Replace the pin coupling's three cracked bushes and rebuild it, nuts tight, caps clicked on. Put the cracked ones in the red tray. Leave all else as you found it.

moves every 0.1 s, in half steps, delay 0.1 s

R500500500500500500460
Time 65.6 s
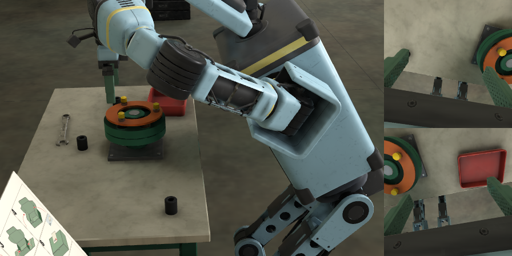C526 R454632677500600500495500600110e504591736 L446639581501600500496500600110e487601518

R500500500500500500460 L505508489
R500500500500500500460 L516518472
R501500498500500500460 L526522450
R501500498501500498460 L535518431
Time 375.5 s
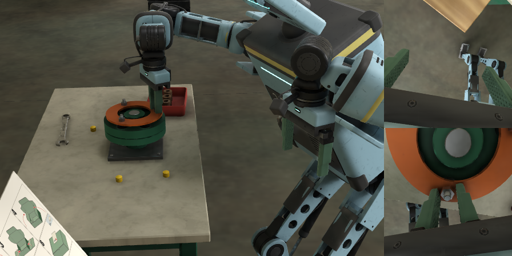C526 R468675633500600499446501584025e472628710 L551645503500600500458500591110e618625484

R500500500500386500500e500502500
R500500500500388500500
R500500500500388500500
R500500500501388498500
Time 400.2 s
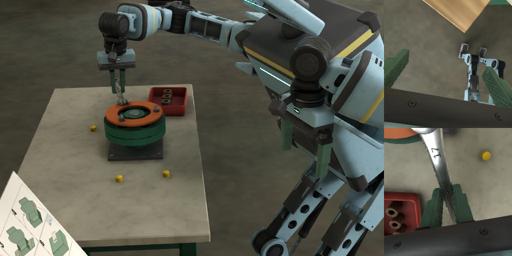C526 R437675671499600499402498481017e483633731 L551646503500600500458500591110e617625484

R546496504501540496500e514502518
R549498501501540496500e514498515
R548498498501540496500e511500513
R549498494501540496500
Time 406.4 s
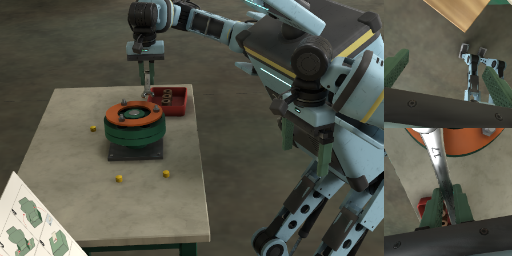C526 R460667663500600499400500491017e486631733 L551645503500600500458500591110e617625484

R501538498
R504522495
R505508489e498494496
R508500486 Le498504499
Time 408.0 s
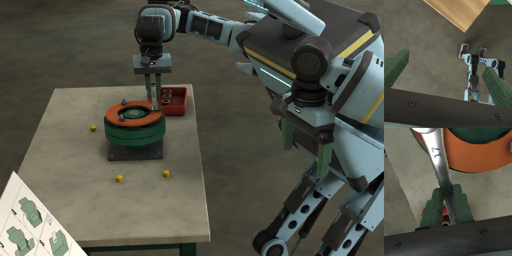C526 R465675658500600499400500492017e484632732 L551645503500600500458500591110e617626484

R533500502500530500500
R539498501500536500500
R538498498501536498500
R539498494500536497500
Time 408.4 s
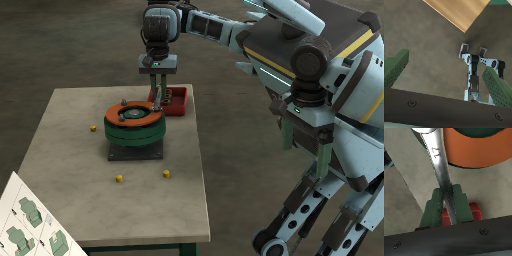C526 R470675658499600499401499510017e485632733 L551645503500600500458500591110e617626484

R540498492500538497500
R540498489500538497500
R538498485500536497500
R537498483500536497500
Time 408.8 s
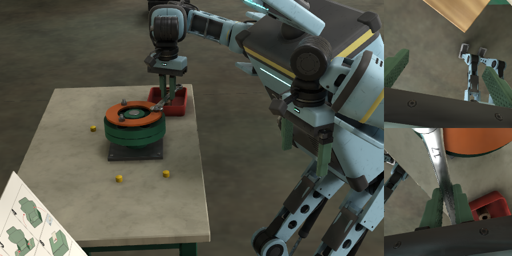C526 R477675656499600500408499538017e484632732 L551645503500600500458500591110e617626484

R536498481500536497500e491488486
R535498479500538497500e488486482
R535498476498538499500e486488478
R533498472498538499500e484486471
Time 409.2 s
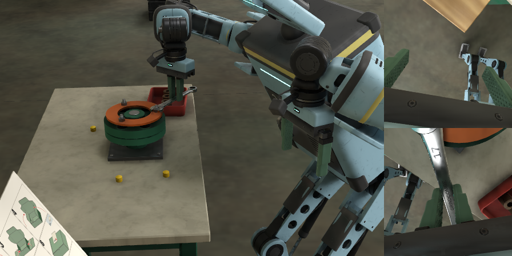C526 R483675653499600500422500562017e482630729 L551645503500600500458500591110e617626484

R529498470498538499500
R529498467498538499500
R526498464498538499500
R524498463498538499500
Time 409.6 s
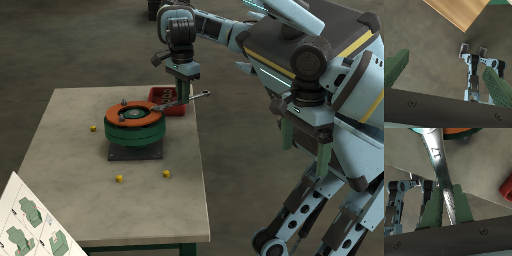C526 R488675648499600500443500582017e479627724 L551645503500600500458500591110e617626484

R521498461498538499500
R518498458498538499500
R514498456497538498500
R513498455497540498500e485482462
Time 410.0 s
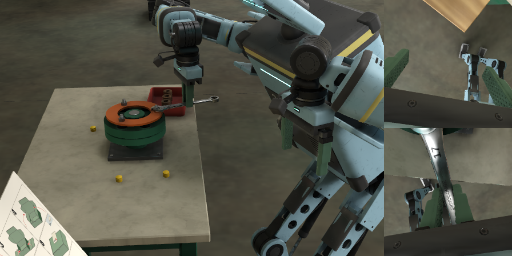C526 R491675642499600501467499594017e475625716 L551645503500600500458500591110e617626484

R510498453497540498500
R505498452496540499500
R502498452496540499500
R499496450496540499500
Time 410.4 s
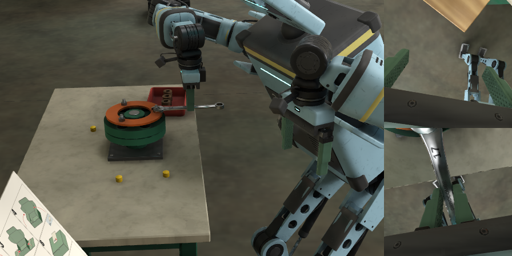C526 R493675635500600501495499600017e472622708 L551645503500600500458500591110e617626484

R495496449496540499500
R490496449496542499500
R488496452494540501500
R490496463494526501500
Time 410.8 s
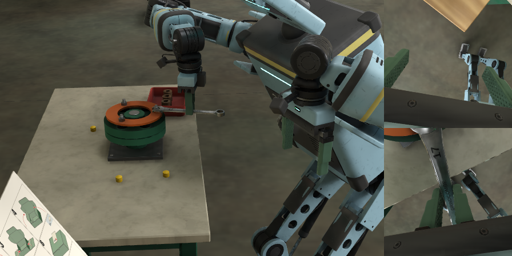C526 R493675628501600502522498597017e470620700 L551645503500600500458500591110e617626484

R492496474
hold
hold
R488496469494520501500e501490486
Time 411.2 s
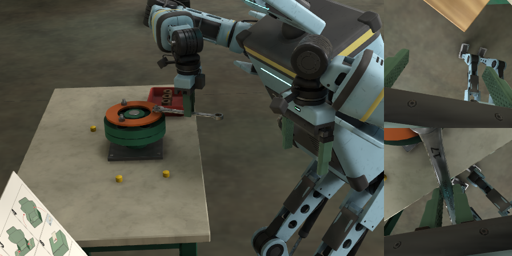C526 R492675626501600502532498595017e470620698 L551645503500600500458500591110e617626484

R483496458493532503500
R484496464495526504500
R487496471493514503500
hold
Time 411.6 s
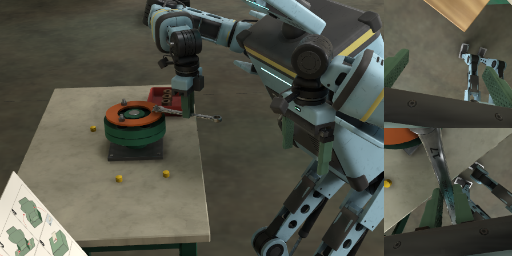C526 R492675624501600503541497591017e470618695 L551645503500600500458500591110e617626484

hold
R493496483490502503500
R497496493492494501500
R500496503493488503500
R504498508494486501500
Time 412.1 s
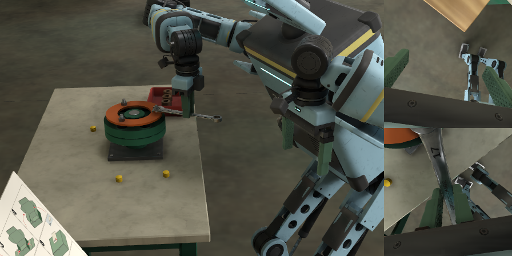C526 R492675624501600502539498592017e470619697 L551645503500600500458500591110e617626484

R513498507
R522498501
R527494497
R527486497
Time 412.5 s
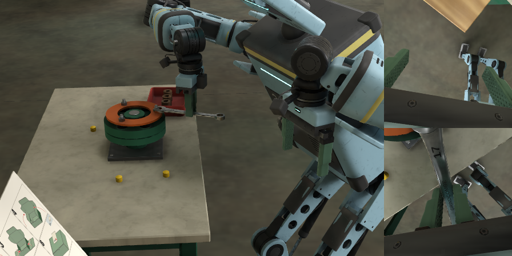C526 R494675625501600499534501594017e470619698 L551645503500600500458500591110e617626484

R516468499
R500454503500496500500
R472448512500482500500
R443452521502468501500
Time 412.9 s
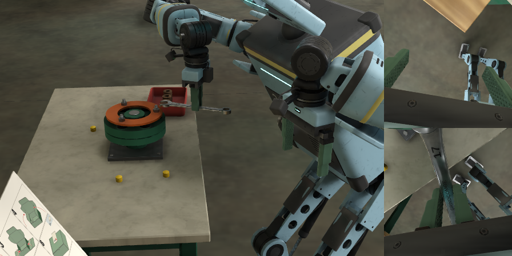C526 R498669625500600499533501594017e471616698 L551645503500600500458500591110e617626484

R419468530500458500500e512510545
R405486535500454500500
R399496538502452501500
R399504538502452501500
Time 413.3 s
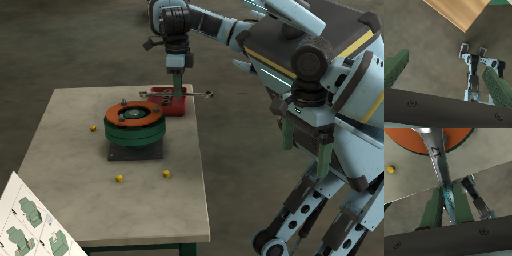C526 R482662631501600499505501600017e473618707 L551645503500600500458500591110e617626484

R397508537502450501500
R397510537500450500500
R400514536500452500500e504516518
R400518536499452502500
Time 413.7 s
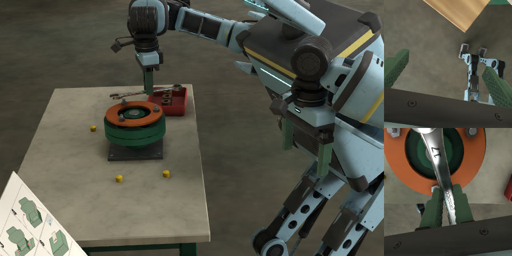C526 R460663639501600500468501595017e474624713 L551645503500600500458500591110e617626484

R398520535500450503500
R398522535500450503500
R399526533500452503500
R401530534499452502500
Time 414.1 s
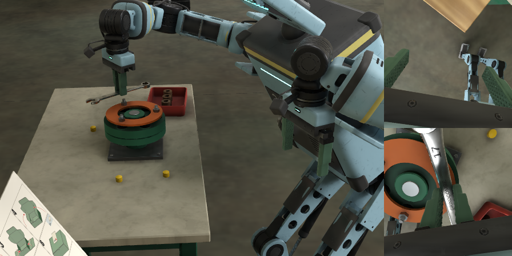C526 R439667647501600499437501577017e474628714 L551645503500600500458500591110e617626484

R402534533500450500500
R403536531502450501500e486508468
R406542531500450503500e484508461
R407546529500452503500e484512454
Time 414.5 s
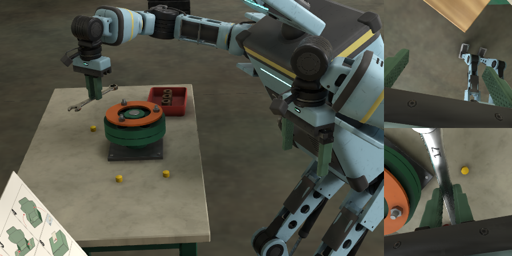C526 R418674655502600500413502550017e471631709 L551645503500600500458500591110e617626484

R413554528500452503500
R418560525499454502500
R432566522499456502500
R445570517500458503500
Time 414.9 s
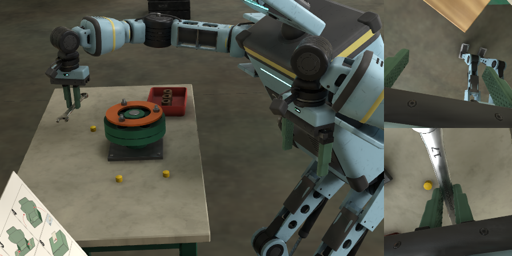C526 R399685662501600499401501517017e467635697 L551645503500600500458500591110e617626484

R461568509500464503500
R479564502500470503500
R491552499500482503500
R496538499
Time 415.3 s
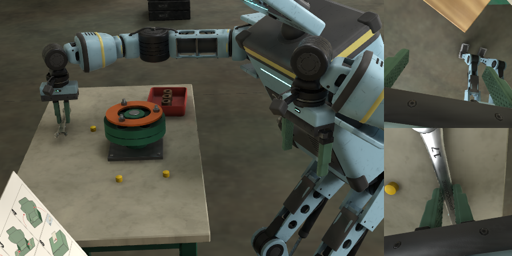C526 R391700665501600499401501490017e465642685 L551645502500600500458500591110e617626484

R498520499500498500500
hold
hold
hold
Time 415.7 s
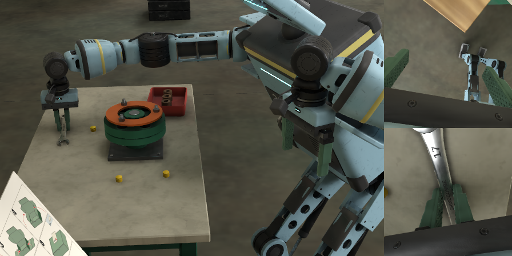C526 R390705665500600500401500487017e465645683 L551645503500600500458500591110e617626484

R500502500500502500515
hold
R500502500500500500500
hold
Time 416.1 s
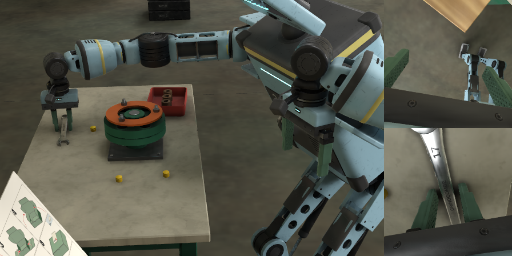C526 R390705665500600500401500487032e465645684 L551645503500600500458500591110e617626484

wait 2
R500474500
R503448500500500500504
R518446498
R537464497e509476573
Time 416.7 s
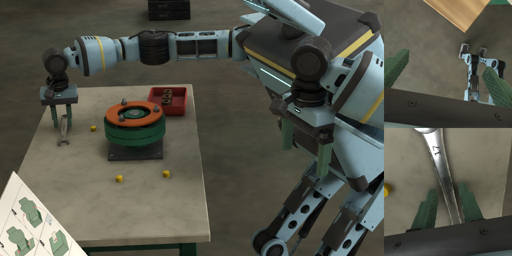C526 R391699665500600500401500487036e465642685 L551645503500600500458500591110e617626484

R546470498
R555476495
R567482492
R575488492
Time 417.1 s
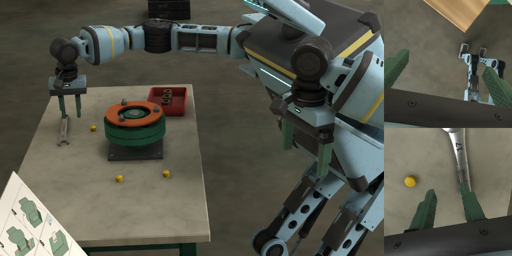C526 R400693664499600500401499487036e468638701 L551645503500600500458500591110e617626484

R566494494
R551498495
R527500497
hold
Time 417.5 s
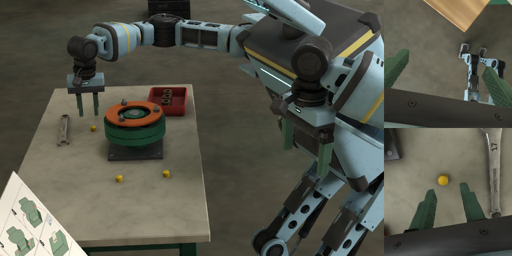C526 R413691663499600500401499487036e472638713 L551645503500600500458500591110e617626484

hold
hold
hold
R500522500
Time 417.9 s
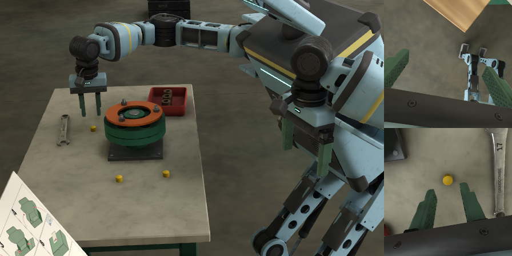C526 R414691663500600499401500487036e472638713 L551645503500600500458500591110e617626484

R500544500
R500552500e500512500
R500546500
R500536500
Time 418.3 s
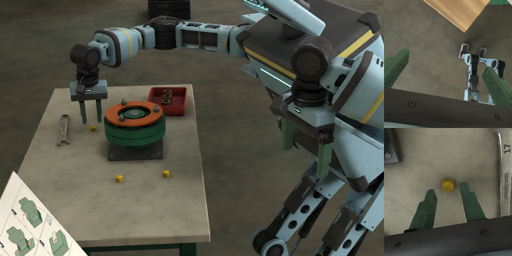C526 R414698663500600500401500487036e472640713 L551645503500600500458500591110e617626484

R500528500
R500514500
hold
hold
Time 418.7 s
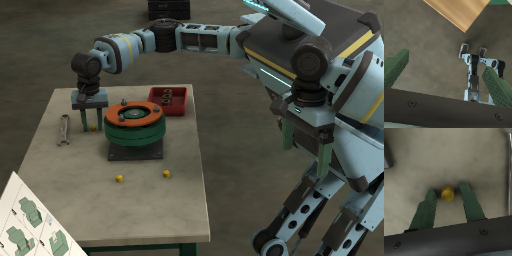C526 R414704663500600500401500487036e472642713 L551645503500600500458500591110e617626484

R500500500500500500464
hold
hold
hold
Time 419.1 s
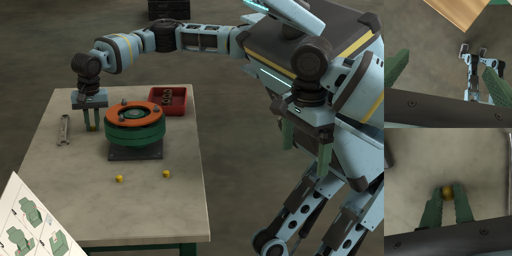C526 R414704663500600500401500487017e472642713 L551645503500600500458500591110e617626484

hold
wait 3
R501476498
R504448498
R512426494
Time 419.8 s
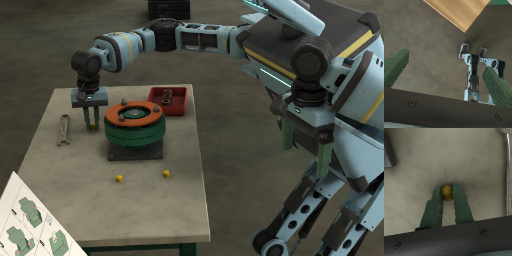C526 R415701662500600499401500487016e472642713 L551645503500600500458500591110e617626484

R524420488
R536416481e504462505
R546418474
R555422468
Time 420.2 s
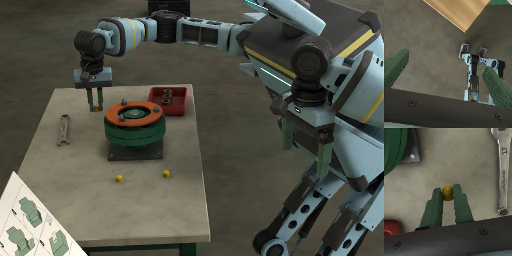C526 R420683659500600499401499487016e473636715 L551645503500600500458500591110e617626484

R561430467501500498500
R565436465
R566446464
R562464466
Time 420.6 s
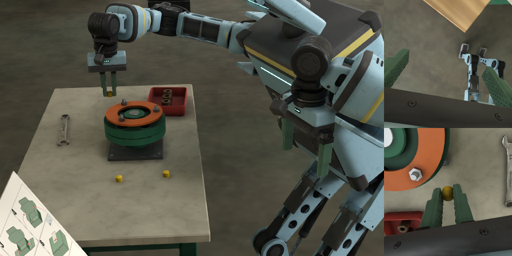C526 R434669652500600500401500487016e474630715 L551645503500600500458500591110e617626484

R554482470
R531506481
R513520492e502500501
R504520498
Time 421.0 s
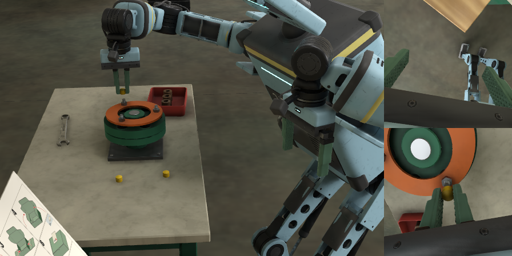C526 R443667646500600500401500487016e474628714 L551645503500600500458500591110e617625484

hold
hold
hold
R499506502
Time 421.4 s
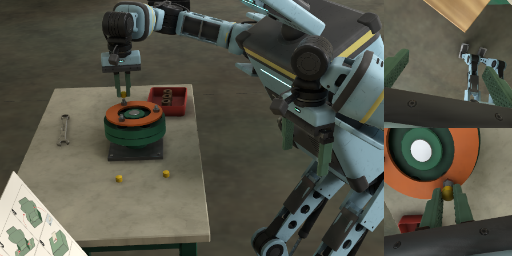C526 R443668646500600500401500487016e474628715 L551645503500600500458500591110e617626484

R499510502
R500514500
R501516498
R500512500
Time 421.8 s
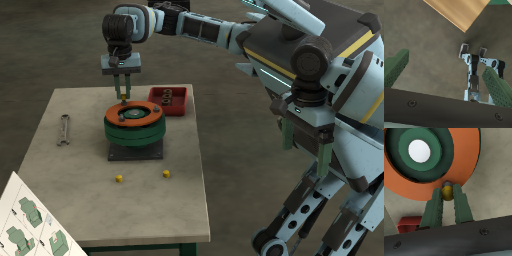C526 R443670646500600500401500487016e474629715 L551645503500600500458500591110e617626484

R500504500
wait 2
R500506500
R500512500
R500514500
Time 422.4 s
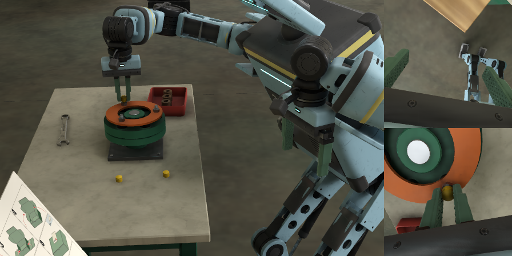C526 R443672646500600500401500487016e474630715 L551645503500600500458500591110e617626484

R500516500
hold
hold
R500506500
R500498500
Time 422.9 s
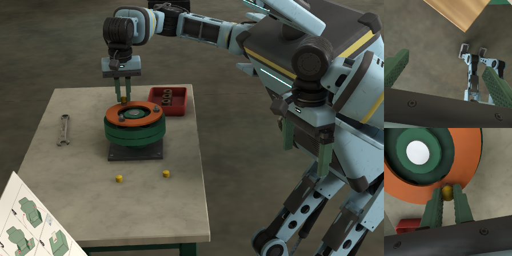C526 R443672646500600499401500487016e474630715 L551645503500600500458500591110e617626484

R500496500
hold
hold
R500496500502500501514
hold
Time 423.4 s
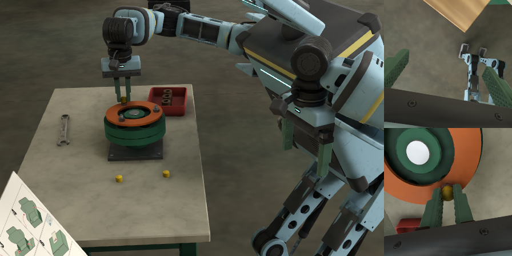C526 R443672646500600500401500487016e474630715 L551645503500600500458500591110e617626484

R502498501500500500500
hold
hold
hold
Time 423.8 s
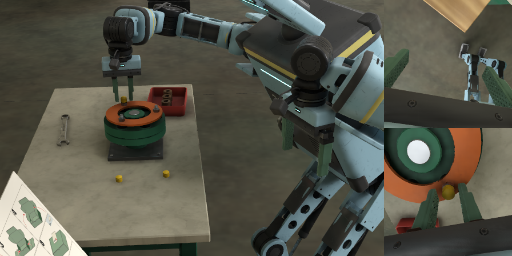C526 R443672646500600500401500487030e474630715 L551645503500600500458500591110e617626484

R500476500
R499452494500498500505
R501446471500494500500
R501458444500490500500
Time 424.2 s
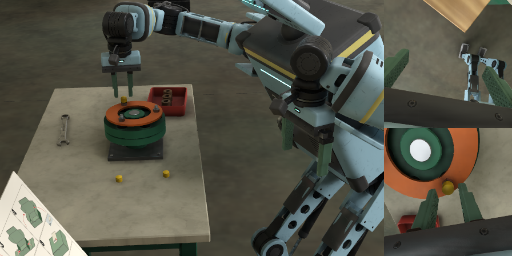C526 R443667646500600500401500487035e474628714 L551645503500600500458500591110e617626484

R501480420500486500500e479476430
R502500405500484500500
R502516402500486500500
R502528405500486500500
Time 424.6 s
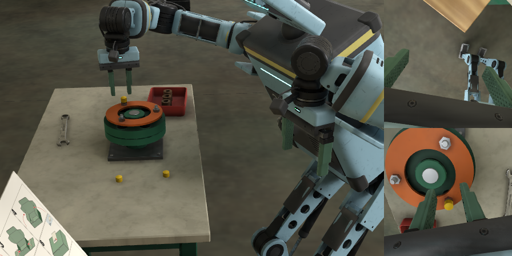C526 R443661630500600500403500477035e469624700 L551645503500600500458500591110e617626484

R502532405500484500500
R502536405500484500500e492510415
R501540410499486502500e497510419
R502546412499486502500e500518421
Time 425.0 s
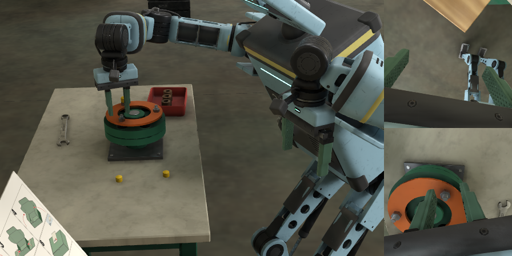C526 R443668610501600500406501467035e466626682 L551645503500600500458500591110e617626484

R501554420500486500500e504524424
R502558425500486500500e507524429
R501558437499486502500
R501558451499488502500
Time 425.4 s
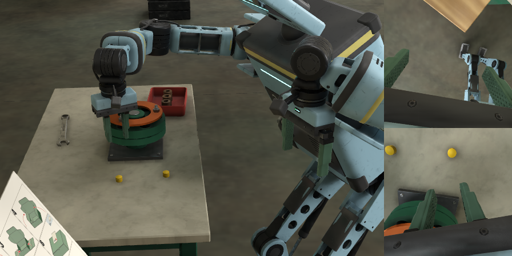C526 R444679592501600501410501457035e467630665 L551645503500600500458500591110e617626484

R500554470499492502500
R499542484499494502500
R499524494
R500508500500498500500
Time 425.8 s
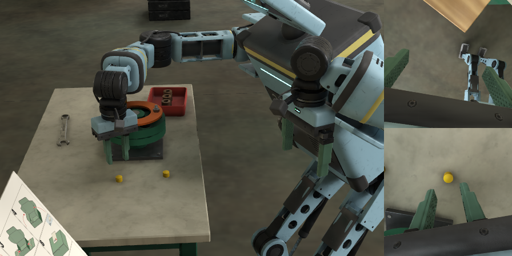C526 R444690584500600500413500451035e468636657 L551645503500600500458500591110e617626484

hold
hold
R500522500
R500544500498500499500
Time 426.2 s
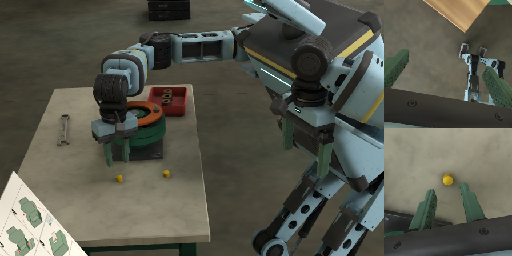C526 R444691584500600500414500450035e468637657 L551645503500600500458500591110e617626484

R500554500
R500546500
R501536498
R500526500e501506498
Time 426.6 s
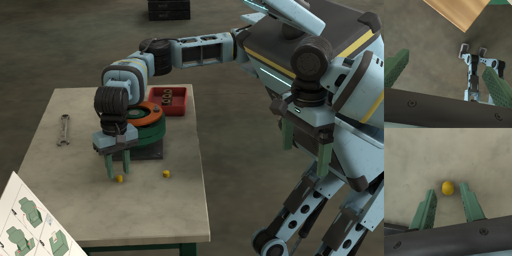C526 R444701584500600500414500450035e468642657 L551645503500600500458500591110e617626484

R500514500
R500504500
hold
R500500500500500500464
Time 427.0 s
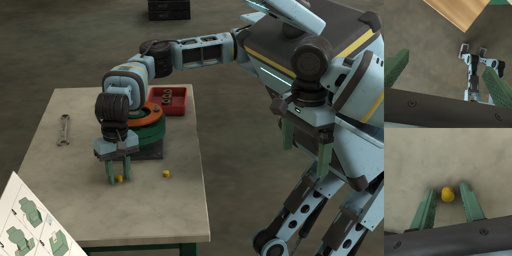C526 R444704584500600500414500450035e468643657 L551645503500600500458500591110e617626484

hold
hold
hold
hold
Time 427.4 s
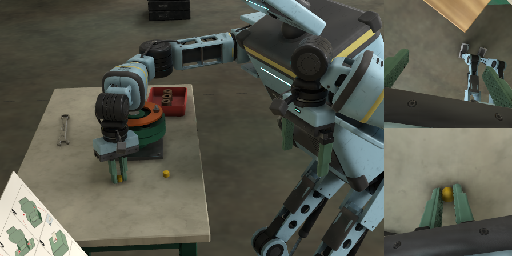C526 R444704584500600500413500450017e468643657 L551645503500600500458500591110e617626484

hold
R502474501
R499448504
R499426514
R500418527
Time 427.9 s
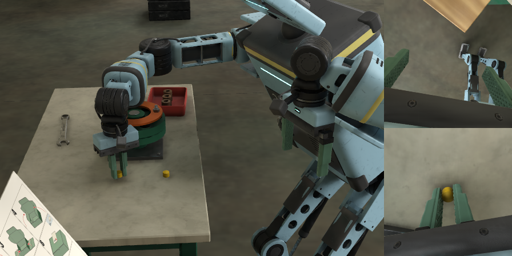C526 R444699585500600500414500450017e468641658 L551645503500600500458500591110e617626484

R499414542e492456541
R499418556e493452554
R499424566
R500428572
